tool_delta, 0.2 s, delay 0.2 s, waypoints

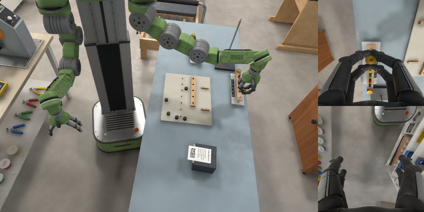R -439 1081 601, 0 100 0, 98 0 19, 126, tips 18 -74 147, 18 74 147, -18 74 147, -18 -74 147. L 543 1015 849, 0 100 0, -99 0 15, 0, tips 20 6 145, 18 -7 144, -18 -4 144, -18 5 144. Base. Camera 1143, 4 82 58, 100 -5 0

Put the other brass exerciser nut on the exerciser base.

R500500500500500500500i500500500m500500500r500500500 L504501516500500501500t499490495i500515493m500513493r500486493 B500500500
